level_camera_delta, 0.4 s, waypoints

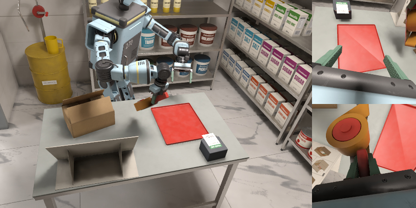R 51 872 1146, -15 99 2, 69 9 72, 22. L 227 888 1402, -3 65 -76, -100 0 3, 110. Base. Camera 1124, 4 61 79, 100 -6 0

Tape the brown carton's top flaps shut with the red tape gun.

R576421464467468473478 L500500500500500500500 B500500500
